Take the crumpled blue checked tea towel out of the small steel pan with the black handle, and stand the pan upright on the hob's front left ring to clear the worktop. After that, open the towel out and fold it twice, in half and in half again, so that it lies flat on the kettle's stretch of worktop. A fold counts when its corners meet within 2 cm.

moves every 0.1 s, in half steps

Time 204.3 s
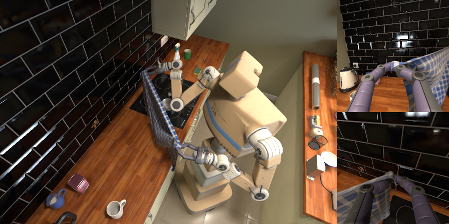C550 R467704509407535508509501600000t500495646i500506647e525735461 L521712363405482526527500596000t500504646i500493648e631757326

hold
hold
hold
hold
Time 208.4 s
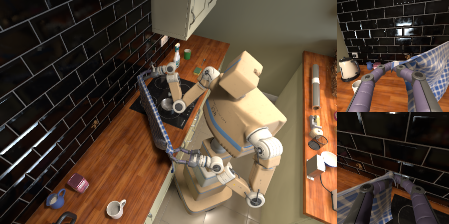C550 R457714506409541509509500600000t500495646i500506647e530741463 L510721360404502526526500596000t500504646i500493648e621754318

R458536489499494494500 L453534480495494476500
R460530487500494496500 L455530481495492478500
R458530487499492494500 L456528483496492480500
R456530487499492494500 L454530484496492480500
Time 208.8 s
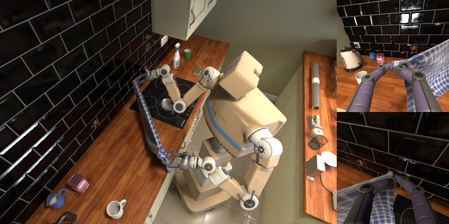C550 R448721503411545503504500600000t500496646i500506647e531743466 L500728356404517521521500598000t500504646i500494648e609750314

R456528487500492496500 L454530484496492480500
R456532485500492496500 L452530484498492482500e447478494
R456530487500492496500 L454530484498492486500
R456530485500492498500 L453532482499490488500
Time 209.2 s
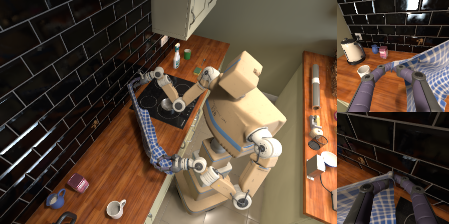C550 R439729500413549498498500600000t500496646i500506647e530743468 L490735353405528515516500599000t500504646i500494647e600747314

R458530485500490498500 L456530483499490490500
R460528487500490498500 L460528485499492490500
R467522490500494498500 L466524488499494492500
R481510492500496500500 L481514492500494496500
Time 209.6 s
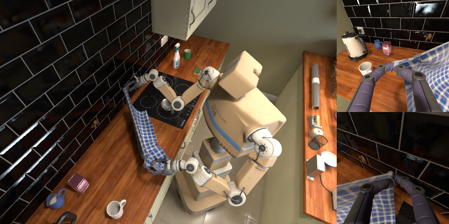C550 R430735498414550494493500600000t500496646i500506647e528741470 L481741350406534510510500599000t500504646i500494647e594746318

L496502497
R504496500
hold
hold
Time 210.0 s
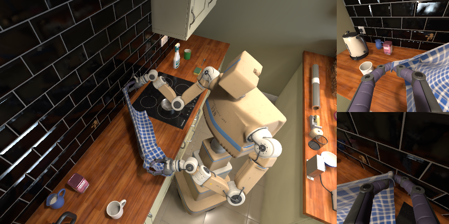C550 R430735497414550493492500600000t500496646i500506647e528741469 L481741350406534509509500600000t500504646i500494647e593746318

R502496500
R502498502 L502500500e497506506
R502510502e499514504 L502510500e497530529
R504526500e498528498 L504528500e500556548
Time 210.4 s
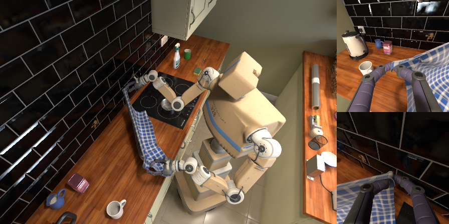C550 R430737498414550493492500600000t500496646i500506647e528742470 L481743350406534509509500600000t500504646i500494647e593749321

R504540500e499538492 L504542498e503568556
R502548500e501542490 L504552498500500500500e505568556
R502548502e501542494 L504550500e502562548
R504544500e500542496 L504544500e499556540
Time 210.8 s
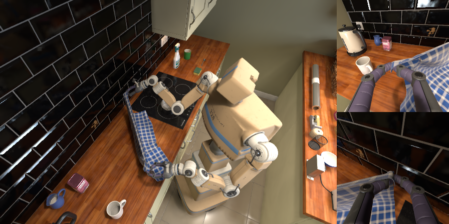C550 R430748497414550493492500600000t500496646i500506647e528750467 L481754350406534509510500600000t500504646i500494647e595763332

R504540501e498542498 L504540498e496552535
R502538500e498540498 L504538498e496550535
R502538500e496540499 L504540500e494550537
R502536500e496540499 L502538500e493548541
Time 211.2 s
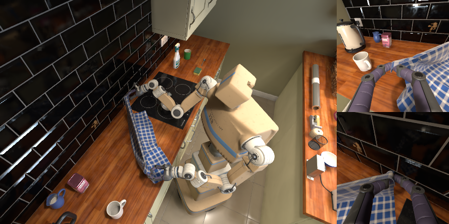C550 R430757497414550493492500600000t500496646i500506647e528759465 L481763350406534509510500600000t500504646i500494647e595774339

R504528501e494538501 L502528498e487544542
R504514500e492524503 L504514500e487530542
Re494510503 Le491512527
hold
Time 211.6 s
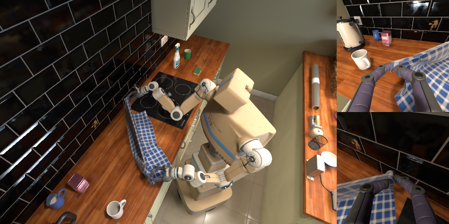C550 R430760497414550493492500600000t500496646i500506647e527764465 L481766350406534509510500600000t500504646i500494647e593781347

hold
hold
R502498500
hold
hold
L504498498
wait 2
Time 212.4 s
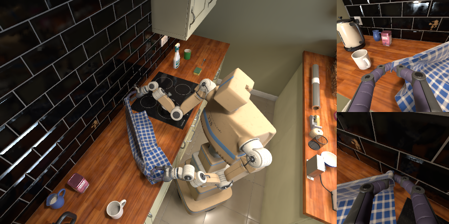C550 R430760497414550493492500600000t500496646i500506647e527764465 L481767350406534509510500600000t500504646i500494647e593781347

hold
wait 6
R500498498 L485498494500498500500
R496498497 L466498488500496502500
R492498497500498500500 L456498485500494502500
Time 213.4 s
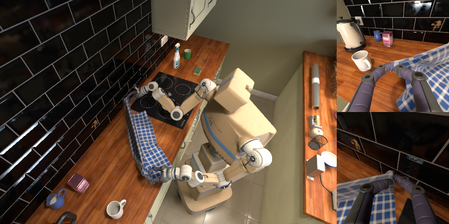C550 R429760497414550493492500600000t500496646i500506647e527764465 L476767348406534507508500600000t500504646i500494647e591779347

R492500497 L454498486500494502500
R492500497500498500500 L454498488500494502500
R494498497 L454498488500494502500
R494498497500498500500 L454498486500492502500
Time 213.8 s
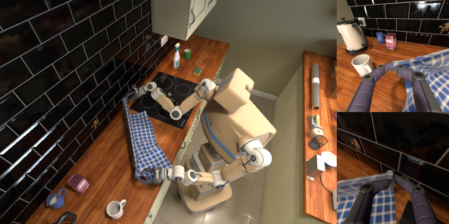C550 R427761497414550492491500600000t500496646i500506647e526763465 L465767346406533503504500600000t500504646i500494647e584775346

R494498497 L456500485500492502500
R492498497500498500500 L454498486500494502500
R492500497 L456498485500494502500
R494498497 L460498487500494502500
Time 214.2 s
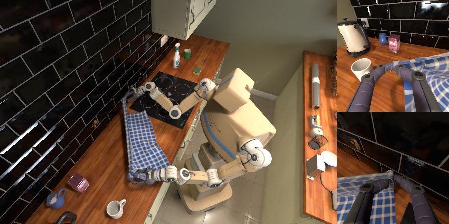C550 R424762496414551491489500599000t500496646i500506647e524762466 L455767343405532499499500600000t500504646i500494647e577770346

R496498497500498502500 L468498488500494502500
L483496494
hold
hold
hold
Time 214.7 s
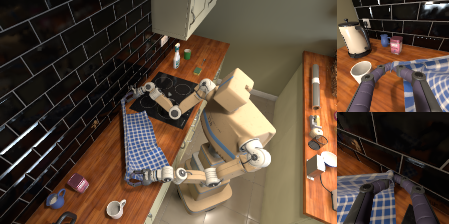C550 R424762496414550490489500599000t500496646i500506647e524761465 L451767342405531498497500600000t500504646i500494647e573767346

L504498498
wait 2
L502498498
hold
L504496498
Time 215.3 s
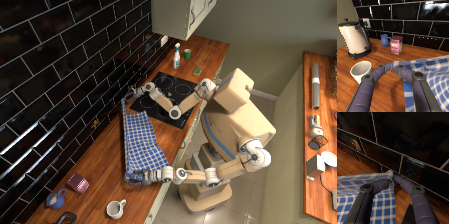C550 R424762496414550490489500599000t500496646i500506647e524761465 L451767342405531497497500600000t500504646i500494647e573767346

hold
hold
hold
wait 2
R506504499500498498500 L527504503500502498500
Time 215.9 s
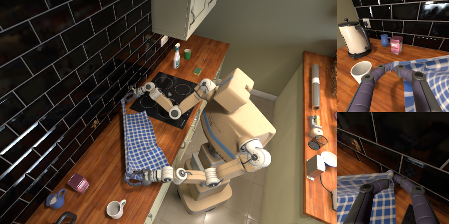C550 R424762496414550490489500599000t500496646i500506647e524761465 L452767342405531498498500600000t500504646i500494647e573767346

R510512499501496496500 L552512510499502494500
R514518498501496494500 L568518514501502492500e544536499
R514520498501496492500 L574520515501504490500
R516524498501494492500 L576522515501504490500
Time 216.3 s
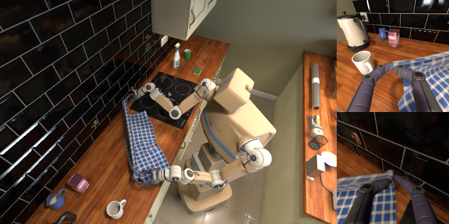C550 R426767496417554488485500599000t500496646i500506647e525762466 L465772345407537500500500600000t500504646i500494647e582774346

R520526500501494494500 L574518513501504490500
R531534504501494494500 L560512509501502490500
R543542507501494492500 L547508506501500490500
R549546508501492492500 L539506505501500490500
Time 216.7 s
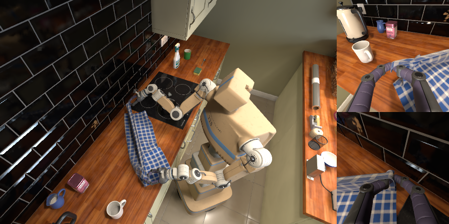C550 R433775496421559484481501598000t500496646i500506647e527763464 L477775347410544501501500600000t500504646i500494647e590779348

R552548510503492492500 L539506505499500492500
R554548510503494492500 L539504505499500492500
R552546510501494492500 L539508505501500492500
R547542508501494492500 L537510507501500492500
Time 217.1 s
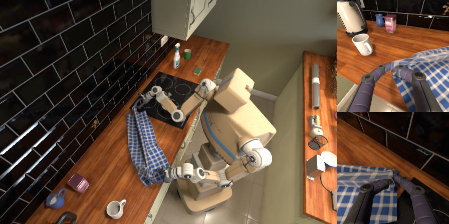C550 R443786498425563481476501597000t500496645i500507647e530764460 L485777349413549501501500600000t500504646i500493647e595781349

R541538507501494494500 L537516507501498492500
R539536507501494494500 L539520507501498492500e523508489
R537532507501494494500 L539524509501498490500e525508487
R537532507503494496500 L539528509499498490500
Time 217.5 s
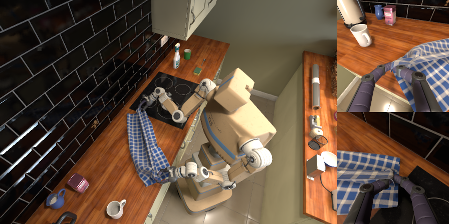C550 R451794500428566479472500596000t500496645i500507647e531764457 L492782351416554500500500600000t500504646i500493647e600783347

R535532508501494496500 L539530509499498492500
R535532508501494496500 L539530509501498492500
R533530508501494496500 L537528509501498492500
R531530506501496496500 L535526510501498492500
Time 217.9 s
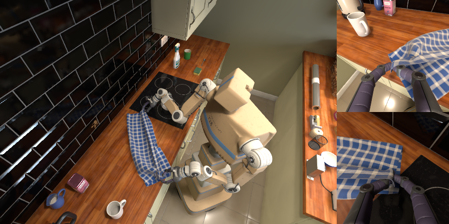C550 R458801502431568476468500595000t500496645i500507647e531764456 L500789353419559499498500600000t500504646i500493647e607785343

R529526505501496496500 L531522506501498492500
R519514504 L519514504
R508502501
L504498501
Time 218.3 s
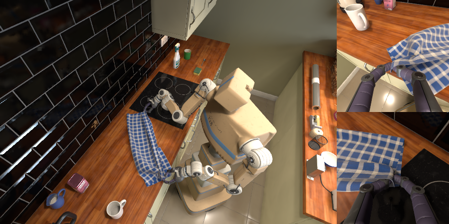C550 R460805502432569476467500594000t500496645i500507647e531764456 L503792353421562498497500600000t500504646i500493647e609785341

hold
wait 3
R502498502
L500496502
hold
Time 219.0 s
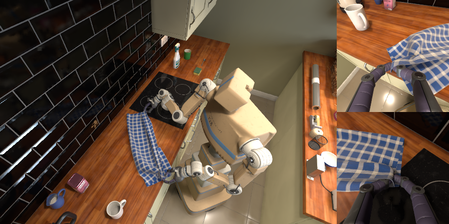C550 R460805502432569476467500594000t500496645i500507647e531764456 L503792353421562498498500600000t500504646i500493647e609785341

hold
hold
hold
R502496500
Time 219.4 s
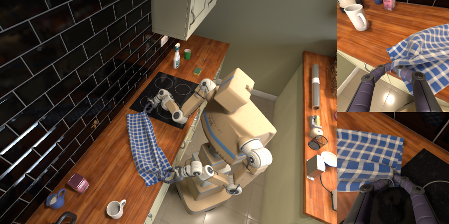C550 R460805502432569476467500594000t500496645i500507647e531764456 L503792354421562498498500600000t500504646i500493647e609785341

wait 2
R502498500
R502504500
R502508500
R502508500
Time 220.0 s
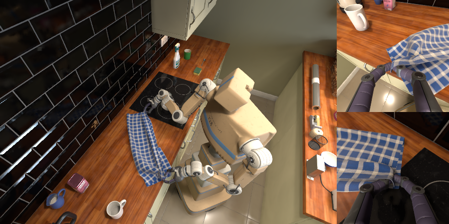C550 R460806502432569476467500594000t500496645i500507647e531764457 L503792354421562498498500600000t500504646i500493647e609785341

R502508500
R504508500
R504508500
R502496500t500522487i500465477
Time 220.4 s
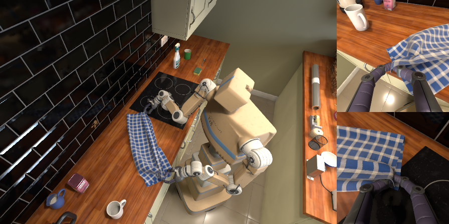C550 R460808502432569476467500594000t500496645i500507647e531764457 L503792353421562498498500600000t500504646i500493647e609785341

Rt500523486i500463475
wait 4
Rt500521488i500466478
Rt500515492i500474485
R504498500t500512495i500479490
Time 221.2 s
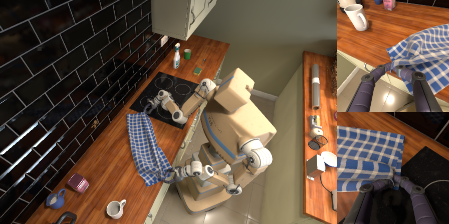C550 R460807502432569476467500594000t500496646i500507648e531764457 L503792354421562498498500600000t500504646i500493647e609785341

R504500500
R502500502t500513494i500477488 L502498504
R499500508t500516492i500474485 L499498508
R498500514t500518490i500470482 L496496515
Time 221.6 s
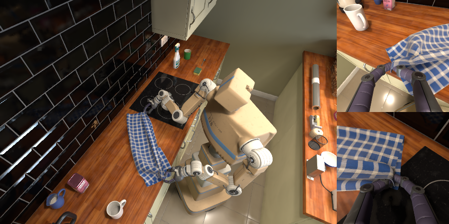C550 R460807503432569476467500594000t500496646i500507648e531764457 L502792354421562498498500600000t500504646i500493647e608785340

R495500521t500520488i500467479 L494496519
R493500523t500522486i500464476 L495498523
R493500527t500524485i500462473 L493498527
R493500527 L494496529
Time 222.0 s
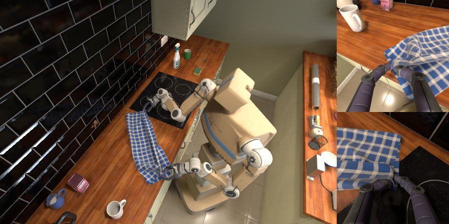C550 R458807508432569476467500594000t500496646i500507648e529765461 L501792359421562498497500600000t500504646i500493647e604783336

R492500529t500524485 L494496529
R491500527 L493496527
R491500527 L493496525
R493500523 L495496523
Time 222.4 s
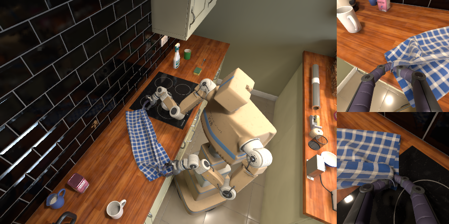C550 R456807513432569476467500594000t500496646i500507648e527765467 L499792365421562498497500600000t500504646i500493647e599780334

R496500517 L498498518
R499500512 L499498510
hold
L502496502
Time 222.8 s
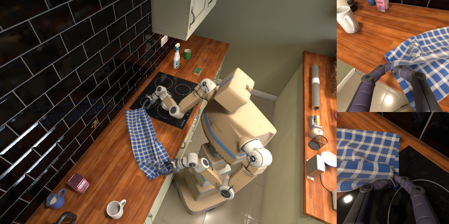C550 R455807515432569476467500594000t500496646i500507648e526765469 L498792366421562498498500600000t500504646i500493647e597780334

hold
hold
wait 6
L512508517500500498500
L520520532
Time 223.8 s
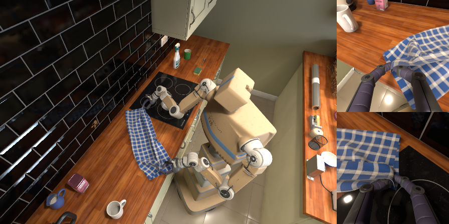C550 R455807515432569476467500594000t500496646i500507648e526765469 L499793369422562498498500600000t500504646i500493647e596779333

L525526539500500496500
L525528539500500496500
L525530541501500496500
L525528539501500496500e480492504
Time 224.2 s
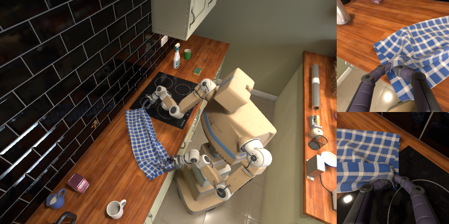C550 R455807515432569476467500594000t500496646i500507648e526765469 L504800377423564499498499600000t500504646i500493647e592776331

L525526535501500494500e483494506
L517524526e491498511
L515524522500500496500e502504516
L514522518
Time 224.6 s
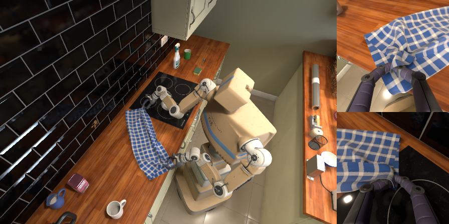C550 R455807515432569476467500594000t500496646i500507648e526764469 L507806382425566498497500600000t500504646i500493648e589775333

L512514513500500498500
hold
hold
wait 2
L502498500
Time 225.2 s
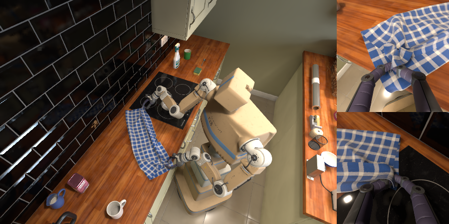C550 R455807515432569476467500594000t500496646i500507648e526764469 L508807383426567498497500600000t500504646i500493648e589776334

L502500500
L504500500
L504500500
hold
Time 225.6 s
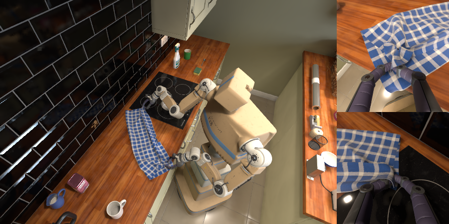C550 R455807515432569476467500594000t500496646i500507648e526764469 L508808383426567498497500600000t500504646i500493648e589776334

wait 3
L502498500
L502500500
L504502500
hold
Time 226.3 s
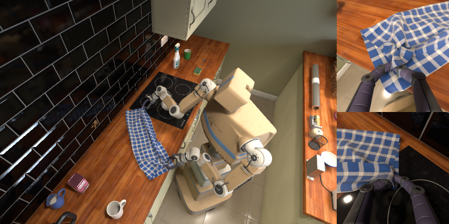C550 R455807515432569476467500594000t500496646i500507648e526764469 L508808383426567498497500600000t500504646i500493648e590776334

hold
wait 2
L502500502
L502502498
L501500494
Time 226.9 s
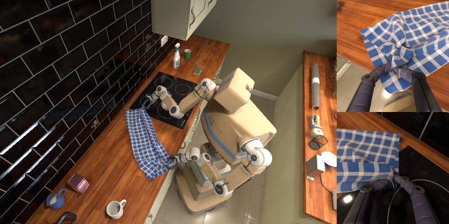C550 R455807515432569476467500594000t500496646i500507648e526764469 L508809383426567498498500600000t500504646i500493647e590776334

L498500486
L495500478
L495500472
L492500471
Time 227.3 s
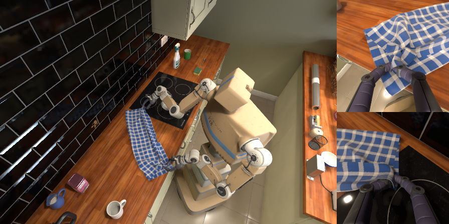C550 R455807515432569476467500594000t500496646i500507648e526764469 L506809379426567498498500600000t500504646i500494647e593778333

L492500471
L492500469
L492500471
L493500475
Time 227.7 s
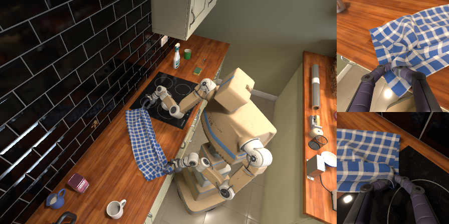C550 R455807515432569476467500594000t500496646i500507648e526764469 L504809373426567498498500600000t500504646i500494647e598779333

L496502480
L498502486
L501500492
hold
hold
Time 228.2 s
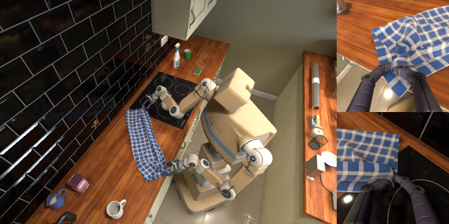C550 R455807515432569476467500594000t500496646i500507648e526764469 L503809372426567498498500600000t500504646i500494647e599780333

hold
hold
R500478498 L501478494
R498458498502498500500 L501458492498502500500
R491450495509492507500t500522486i500464476 L497452490490508503500
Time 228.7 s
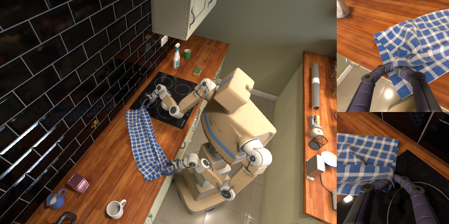C550 R455803515432570476466499594000t500496646i500507648e526764469 L503804371425567499499501600000t500504646i500493648e598780332

R487456492518486512500t500516491i500472484 L493462491479516507500
R481458490522484517500t500511494i500479489 L489466489471520508500
R476460489525482519500 L486468488471522508500
R474462489525480519500 L484468488471524508500
